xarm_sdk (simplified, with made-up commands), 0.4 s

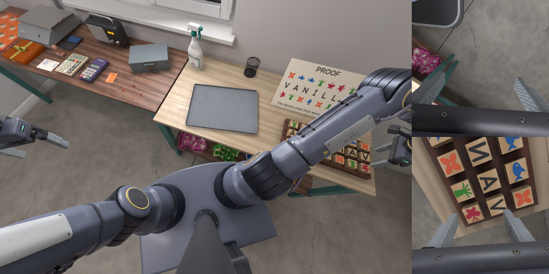R 24 -744 108, -1 0 -100, 63 -78 0, 71. L 288 411 295, 0 0 -100, 0 100 0, 110. Base. Head -14 66. Camera 28 -16 710, 40 -10 -91, -25 -97 0
right.set_servo_cartesian([23.6, -744.0, 107.9, 180.0, 0.4, 38.9])
right.set_gripper_position(547)
left.set_servo_cartesian([288.3, 410.8, 294.9, -180.0, 0.0, -180.0])
left.set_gripper_position(850)
base.move(0.0, 0.0, 0.0)
head.move(-14.4, 65.9)

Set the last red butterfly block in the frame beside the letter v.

right.set_servo_cartesian([92.6, -740.4, 167.6, 180.1, 1.6, -1.3])
right.set_gripper_position(850)
left.set_servo_cartesian([288.7, 410.9, 294.8, -179.9, 0.0, -180.0])
